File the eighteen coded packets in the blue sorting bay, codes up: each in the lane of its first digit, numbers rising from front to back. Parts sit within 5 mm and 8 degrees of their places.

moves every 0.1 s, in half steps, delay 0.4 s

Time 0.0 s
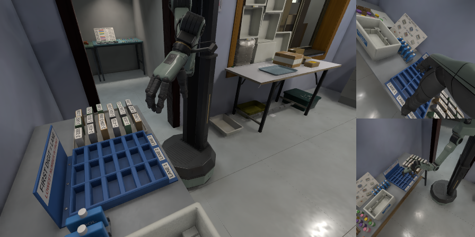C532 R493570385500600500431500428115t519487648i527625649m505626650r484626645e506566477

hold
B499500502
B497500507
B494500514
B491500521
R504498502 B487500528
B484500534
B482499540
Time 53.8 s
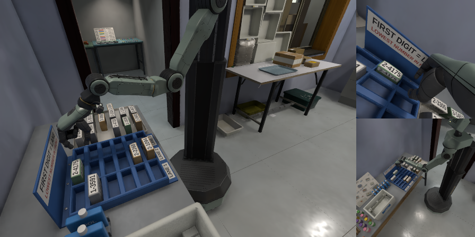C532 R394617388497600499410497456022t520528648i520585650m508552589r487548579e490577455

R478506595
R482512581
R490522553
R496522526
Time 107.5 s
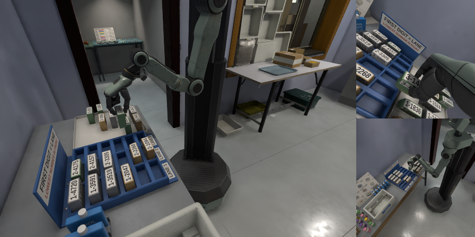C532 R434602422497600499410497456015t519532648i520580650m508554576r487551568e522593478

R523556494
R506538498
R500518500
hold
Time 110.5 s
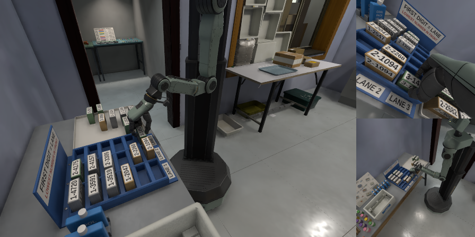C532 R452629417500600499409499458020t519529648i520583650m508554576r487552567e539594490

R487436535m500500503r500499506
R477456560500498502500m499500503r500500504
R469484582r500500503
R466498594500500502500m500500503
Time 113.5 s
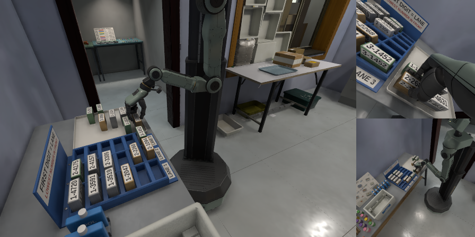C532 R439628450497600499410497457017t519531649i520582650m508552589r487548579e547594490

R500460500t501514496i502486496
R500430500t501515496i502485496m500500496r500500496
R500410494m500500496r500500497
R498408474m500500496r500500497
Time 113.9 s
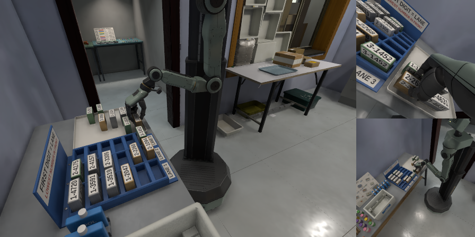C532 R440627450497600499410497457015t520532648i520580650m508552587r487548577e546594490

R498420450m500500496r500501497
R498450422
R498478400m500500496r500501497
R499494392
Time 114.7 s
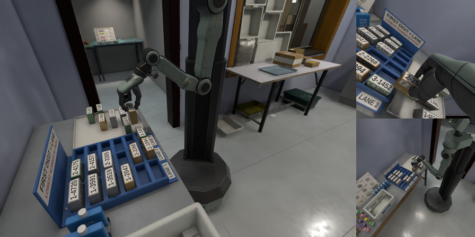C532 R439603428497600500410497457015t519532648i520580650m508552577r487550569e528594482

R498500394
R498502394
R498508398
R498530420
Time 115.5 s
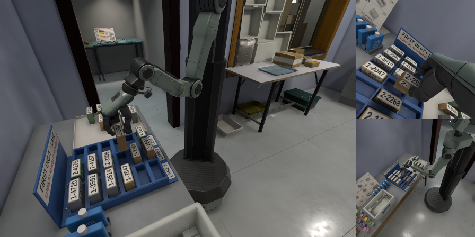C532 R438605384497600499410497456016t519532648i520580650m508554576r487552568e514588462

hold
hold
hold
R500506502
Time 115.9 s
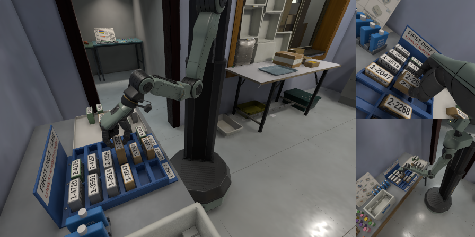C532 R438614379497600499410497456016t519532648i520580650m508554576r487552568e514588460

R498514504502502502500
R500526502
R500538500
R500544500
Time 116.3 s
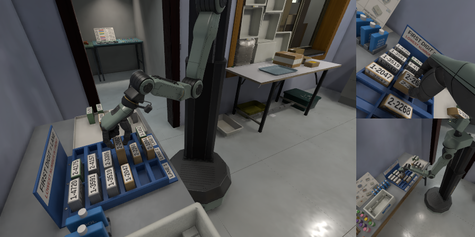C532 R438614379497600499410497456016t519532648i520580650m508554576r487552568e515588460

R500544502
R500534502
R500524500
Rt502515497
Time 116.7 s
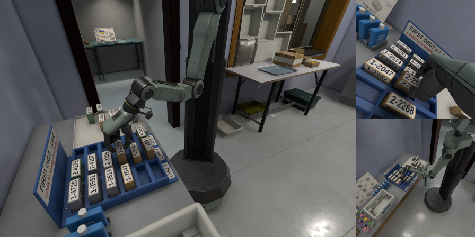C532 R438622379496600500410496457016t519532648i520580650m508554576r487552568e516589462

R502502500
hold
hold
R500502500t502511497i502489497
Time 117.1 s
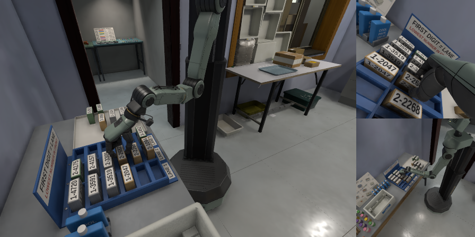C532 R438628380496600500410496457016t519532648i520580650m508554576r487552568e517589463

Rt501504499i501496499
Rt500499500i500501500
hold
Rt500499500
Rt500499500i499500500
Rt500497500i499502500
hold
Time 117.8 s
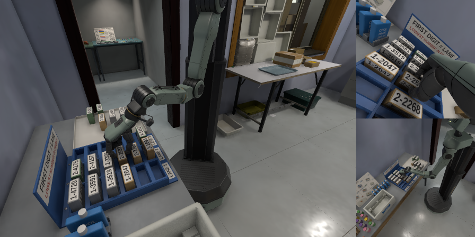C532 R438628380496600500410496457018t519531648i520582650m508554576r487552568e517590463

Ri500502500
Ri500500499
R500496500i500499500
R500480500
R500460504
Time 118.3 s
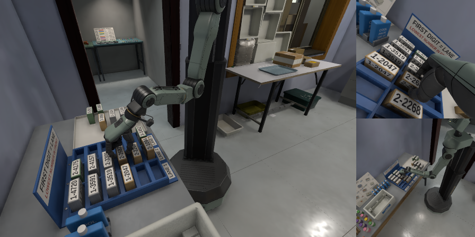C532 R438628380496600500410496457022t519528648i520584650m508554576r487552568e517590463

R494446526m500500501r500499501
R490444553i500501500m500499505r500498504
R484464581m500498509r500499506
R480486599m500498509r500499506
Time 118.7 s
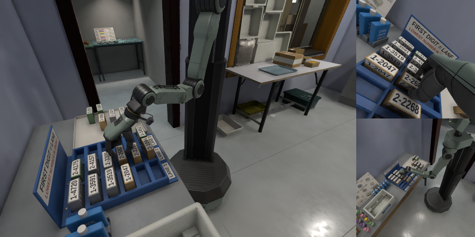C532 R438625380496600500410496457022t519528648i520583650m508554576r487552568e517589463

R479500607500500498500m500499505r500499506
R479502609m500500504r500498505
R481500607r500499504
R481500607500500500500m500500503
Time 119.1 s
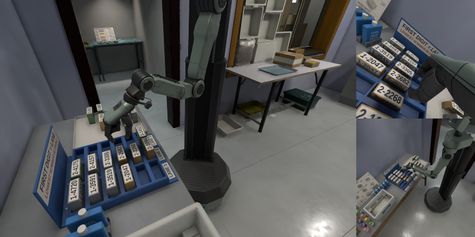C532 R435616393496600499410496457021t519528648i520584650m508552583r487550573e518591467

R479500607m500501502
R480502605500502498500
R483514593
R486524577
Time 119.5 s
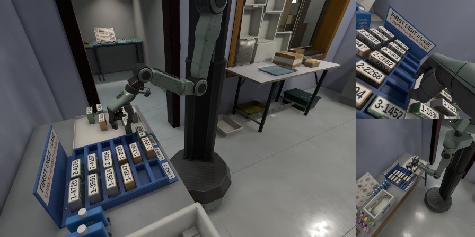C532 R431616420496600498410496457021t519528648i520584650m508552588r487548579e525593480

R490530547
R494528520
R500518504
hold
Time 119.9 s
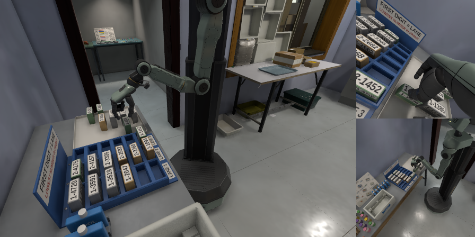C532 R427618440498600497410497457022t519528648i520584650m508553590r487549579e529594485

hold
R500500500
R500502500
R500508500
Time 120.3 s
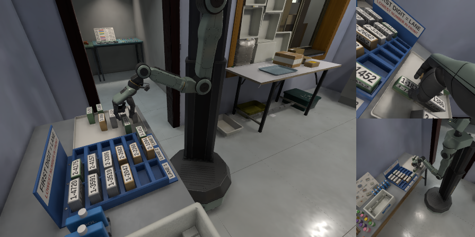C532 R426622443497600498410497457022t519528648i520584650m508553590r487549579e531594486

R500516500500498502500
R500526500
R500528500
R502524500
R502518500
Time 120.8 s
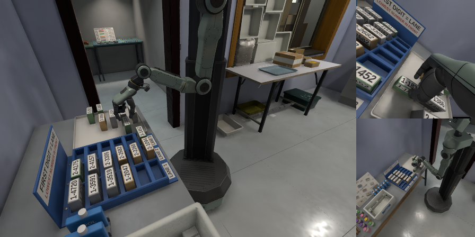C532 R426623443497600498410497457022t519528648i520584650m508553590r487549579e531594486

R500510500
hold
hold
Rt500501500i500498500
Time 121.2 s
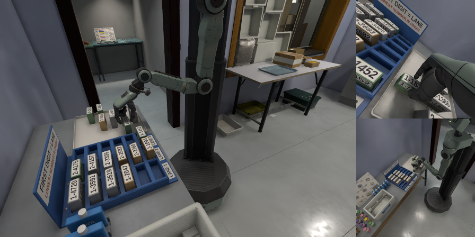C532 R426629443497600498410496457022t519528648i520584650m508553590r487549579e533594486

Rt500504500i500495500
hold
Rt500504500i500495500
Rt500502499
Rt501508498i501491498m500500497r500500498
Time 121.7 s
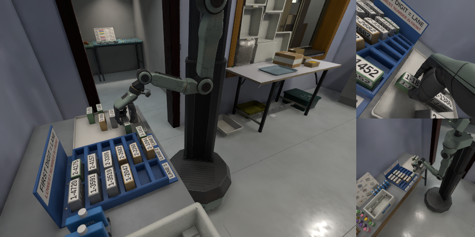C532 R426630443496600498410496457019t519529648i520582650m508553590r487549579e533594486

Rt501513497i502486496m500499496r500500496
Rt501515497i502486496m500500496
Rt501516497i502485496m500500496r500500497
Ri502486496m500500496r500500497
Rm500500496r500500497
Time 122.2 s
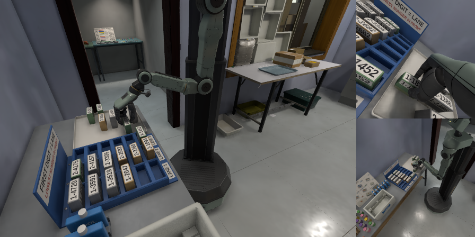C532 R426630443496600498410496457016t519531648i520579650m508553587r487549577e533594486

Rm500500496r500501497
R500498500m500500496r500501497
R500482500
R500460500t502515496m500501497r500501497
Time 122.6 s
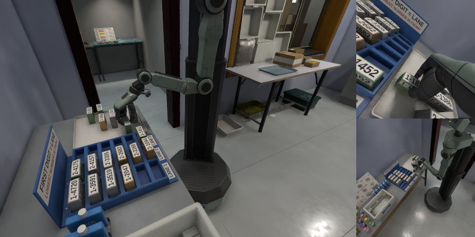C532 R426630443496600498410496457015t519531649i520579650m509553583r487549574e533594486

R500432500
R500408498
R507402483r500501499
R517412461
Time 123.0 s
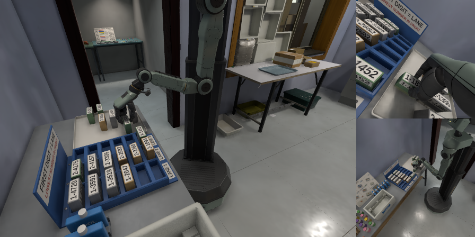C532 R426627443496600498410496457015t519532649i520579650m509553578r487550570e533594486

R529442434
R539474413
R544492405
R544498403
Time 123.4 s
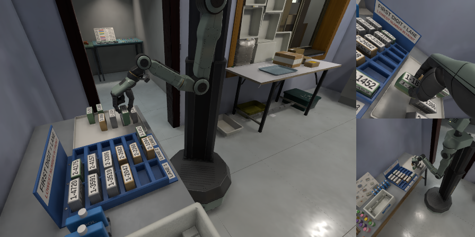C532 R428608441496600498410495457016t519532648i520579650m509554576r487551568e527594484

R544498403
R544498403
R544500403
R544500403
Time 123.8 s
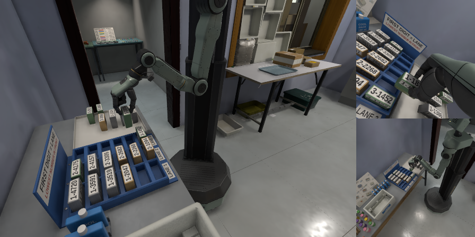C532 R437603419496600499410496457016t519532648i520579650m509554576r487551568e524593479

R546500405
R546498405
R544498403500498500500
R544500403
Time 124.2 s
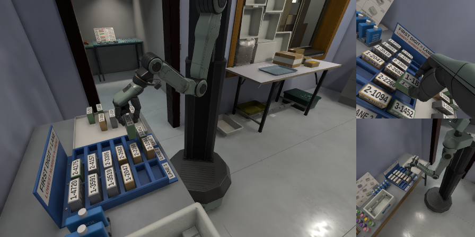C532 R445603400496600499410496457016t519532648i520579650m509554576r487551568e522592473

R544506405
R541514411
R531536434
R519556461
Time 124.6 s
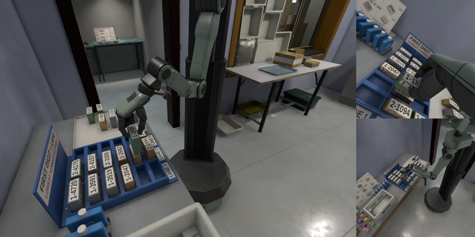C532 R455603379496600499410496456016t519532648i520579650m509554576r487551568e521590462

R507554485
R500536498
R500518502
R500506502
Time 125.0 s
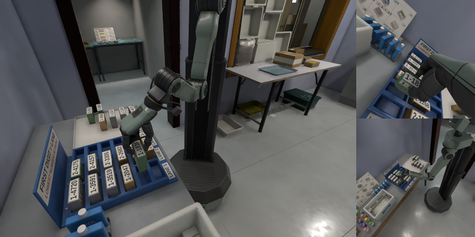C532 R463610361496600500410496456016t520532648i520579650m509554576r487551568e521587452

hold
hold
R498506502498500498500
R498514502
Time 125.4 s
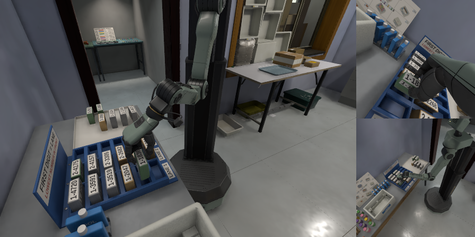C532 R463615361496600499410496456016t520532648i520579650m509554576r487551568e522587454

R498526502500500498500
R500536500
R500542500
R502542502
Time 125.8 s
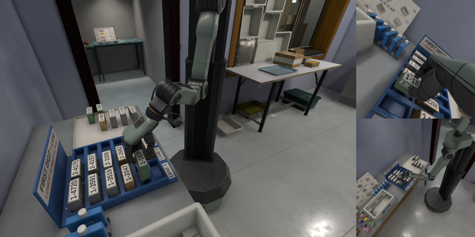C532 R463617361497600498410497456016t520532648i520579650m509554576r487551568e522588454

R500534502
R500522500
R500510500
hold
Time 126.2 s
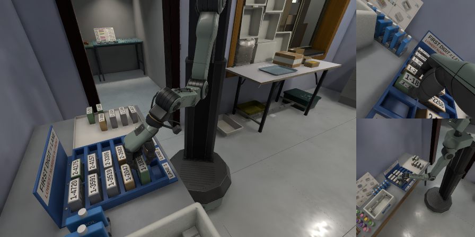C532 R463625361498600499410497456016t520532648i520579650m509554576r487551568e522588456

hold
Rt501508498i501493498
Rt499500500i500499500
Rt500499500i500501500
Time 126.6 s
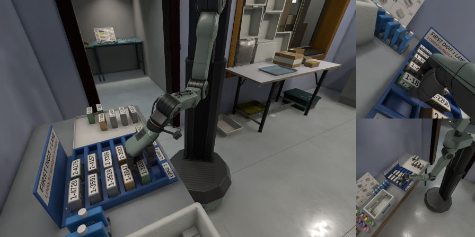C532 R463629361498600498410497456016t519531648i520580650m509554576r487551568e523589457

hold
Rt500499500i500501500
hold
Rt500497500i499503500
hold
Ri500502500
Rt501500500
R500492500
R500474500
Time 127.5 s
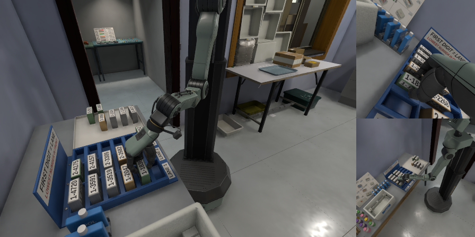C532 R463629361498600498410497456022t519527649i520583650m509554576r487551568e523589457

R498450506m500499503r500499503
R492428519m500499507r500499506
R481436543m499500507r500499506
R466468572m499500507r500499506
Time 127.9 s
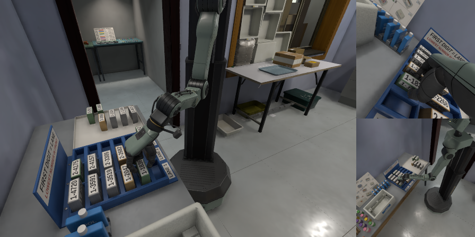C532 R463626361498600498410497456023t520527649i520584650m509554576r487551568e523589457

R457492591500502500500m500500506r500499505
R456500597m500499504r500499504
R456500597502502500500m500500503r500499503
R456502593
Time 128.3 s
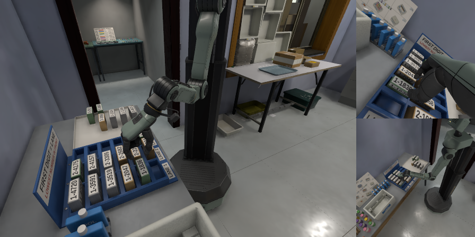C532 R460614368497600498410497456022t520527649i520584650m508553583r487550574e522589457

R456502593
R456500595
R456500595500502500500
R456500595
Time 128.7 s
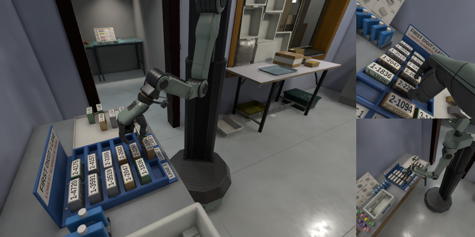C532 R449614391498600498410497457022t520527649i520584650m508552589r487548579e524592472

R456500593502502502500
R456500593
R456500595502502500500
R456502595
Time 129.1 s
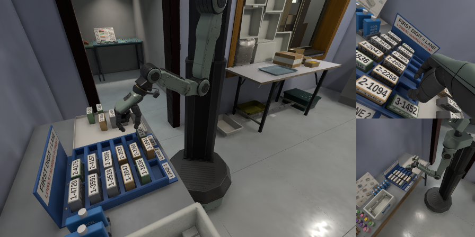C532 R440614413498600497409497458022t520527649i520584650m508552589r487548580e527594480

R456500593502502500500
R456500593
R454500595502502502500
R456500595
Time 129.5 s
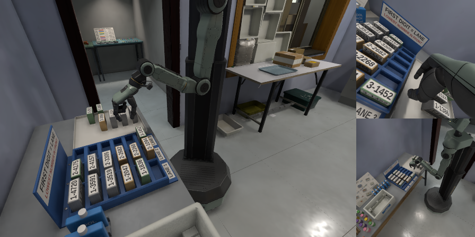C532 R430614433498600498409497458022t520527649i520584650m508552589r487548580e528594484

R459504587
R464514577
R473522556
R486526529500502500500
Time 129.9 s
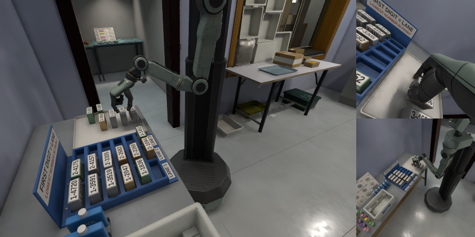C532 R422614452497600498409496459022t520527649i520584650m508552589r487548580e526594485

R495520510
hold
hold
hold
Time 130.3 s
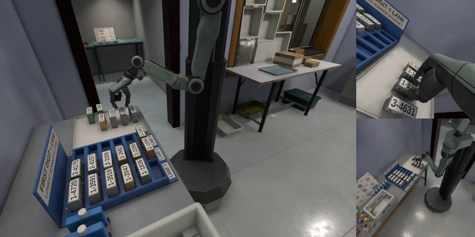C532 R415619467497600498409497460022t520527649i520584650m508552589r487548580e522593487

R500508500502500500500
R502514500
R502520500502498500500
R500522500
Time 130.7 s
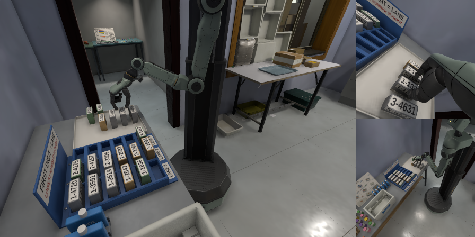C532 R415620467497600498408496460022t520527649i520584650m508552589r487548580e523593487

R500518500
R500512500
R500506500
hold
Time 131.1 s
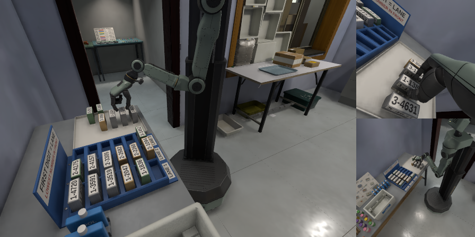C532 R415624467497600499409497459022t520527649i520584650m508552589r487548580e524593487

hold
R500502500t500502500i500498500
R500506500t499505500i500494500
R500508500
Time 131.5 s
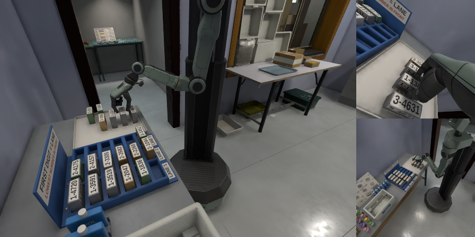C532 R415625467497600499409497459022t520527649i520584650m508552589r487548580e524594487

R500508500t500504500i501494500
R500506500i501496499
R500502500t501508498i501490497m500500497r500500497
R502484500t501514497i502485496m500500496r500500496
R500462500t501515496i502485496
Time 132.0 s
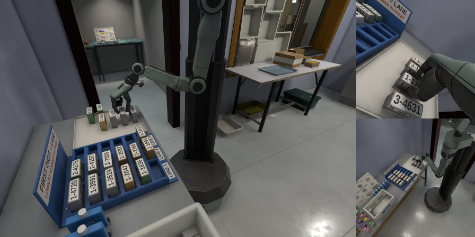C532 R415627467497600499409497459017t519531649i520581651m508552589r487548580e525594487

R498432500t501516496i502485496m500500496r500500497
R500410498t502516496m500500496r500500497
R507402491m500500496r500500497
R514406477m500500496r500501497
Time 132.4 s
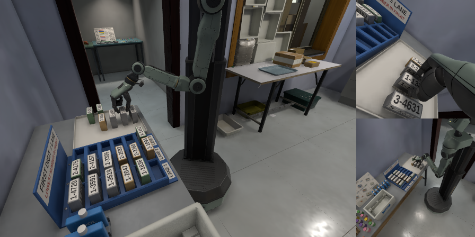C532 R415623467497600499409497459015t519531649i521579650m508552586r487548576e524593487

R530432452m500500496r500501497
R546460427
R553484414m500501497r500501497
R555496410500498500500
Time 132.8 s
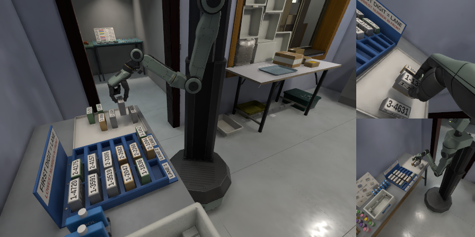C532 R416606466496600499409496459015t519531649i520579650m508553581r487548573e519593487

R555498410
R555500412r499502499
R555500412
R555500412
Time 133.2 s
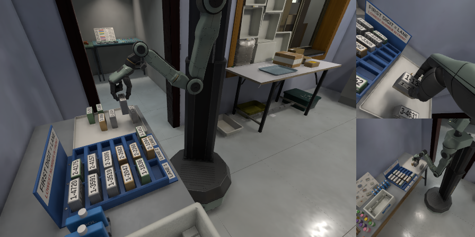C532 R427598447496600500409496459016t520531649i520579650m508553576r487550569e521593483

R555500412498498498500
R555500412
R553498412498498500500
R553498410
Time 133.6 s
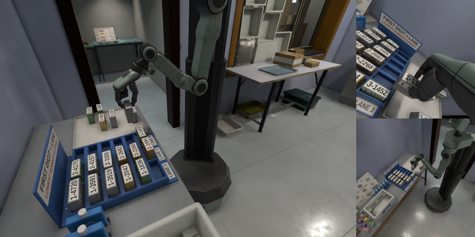C532 R437598430496600500409496459016t520531649i520579650m508554576r486552568e525593481

R555500412
R555500412500498498500
R555500412
R555500412498498500500
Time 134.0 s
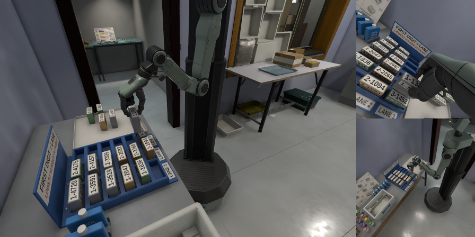C532 R451598408496600500409496458016t520531649i520579650m508554576r486552568e525593476

R555500412
R555500412498498498500
R553508414
R546522421
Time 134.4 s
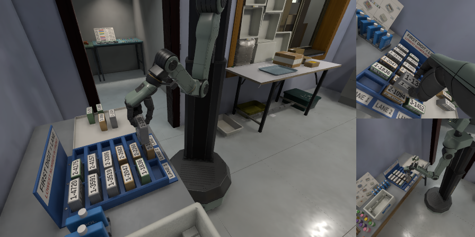C532 R463598388496600500410496457016t520531649i520579650m508554576r486552568e525591467

R530546450
R514564481
R504556498
R500536502
